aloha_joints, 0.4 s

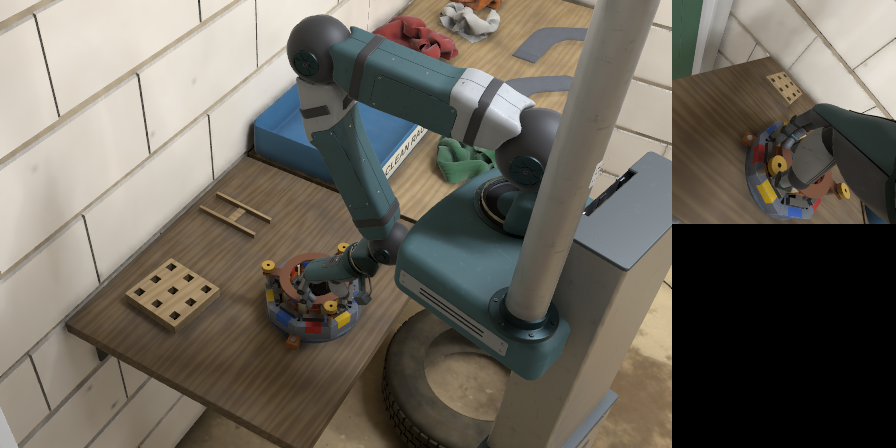R joints -18 75 136 -67 0, 345 105 104, 0 0 -100, 95 30 0, 41, tips 1 16 123, 24 72 125, 7 72 125. Torso joints 920. Base. Camera -301 812 1214, 48 -55 -68, -72 -70 5
[-0.309, 1.304, 2.366, -1.175, -0.001, 0.43, 0.001, 0.016, 0.123, 0.024, 0.072, 0.125, 0.007, 0.072, 0.125, 0.920, 0.000, 0.000, 0.000]

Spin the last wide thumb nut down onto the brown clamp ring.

[-0.292, 1.276, 2.312, -1.096, 0.000, 0.41, 0.021, 0.019, 0.125, 0.024, 0.072, 0.126, 0.007, 0.072, 0.125, 0.920, 0.000, 0.000, 0.001]
